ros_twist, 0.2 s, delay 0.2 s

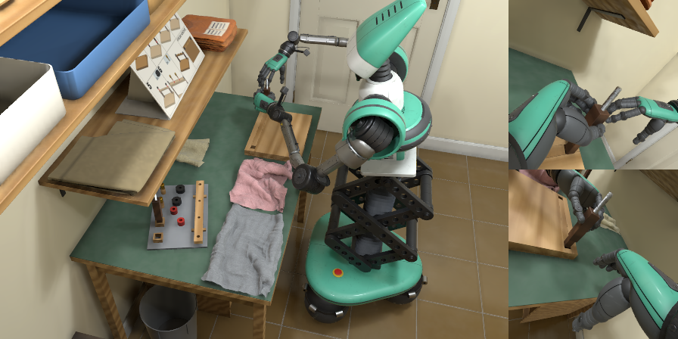R 509 -385 86, 10 16 -98, 50 84 18, 96, tips 15 -12 123, 21 104 125, 4 107 125, -12 107 121, -28 104 102. L 510 -248 127, 3 -96 -28, -99 1 -13, 20, tips 16 -27 125, 22 -63 127, 4 -61 126, -13 -58 122, -27 -60 109. Base. Camera 133 1469 1286, 18 -72 -67, -97 -25 0

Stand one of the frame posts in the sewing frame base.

right_twist: {linear: {x: 0.000, y: 0.000, z: 0.000}, angular: {x: 0.00, y: 0.00, z: 0.00}}
right_gripper: {position: 0.096}
right_thumb: {thumb_x: 0.000, thumb_y: 0.000, thumb_z: 0.000}
right_index: {index_x: 0.000, index_y: 0.000, index_z: 0.000}
right_middle: {middle_x: 0.000, middle_y: 0.000, middle_z: 0.000}
right_ring: {ring_x: 0.000, ring_y: 0.000, ring_z: 0.000}
right_little: {little_x: 0.000, little_y: 0.000, little_z: 0.000}
left_twist: {linear: {x: -0.001, y: -0.002, z: 0.001}, angular: {x: -0.02, y: -0.08, z: 0.05}}
left_gripper: {position: 0.004}
left_thumb: {thumb_x: 0.000, thumb_y: 0.000, thumb_z: 0.000}
left_index: {index_x: 0.000, index_y: 0.000, index_z: 0.000}
left_middle: {middle_x: 0.000, middle_y: 0.000, middle_z: 0.000}
left_ring: {ring_x: 0.000, ring_y: 0.000, ring_z: 0.000}
left_little: {little_x: 0.000, little_y: 0.000, little_z: 0.000}
cmd_vel: {linear: {x: 0.000, y: 0.000}, angular: {z: 0.00}}
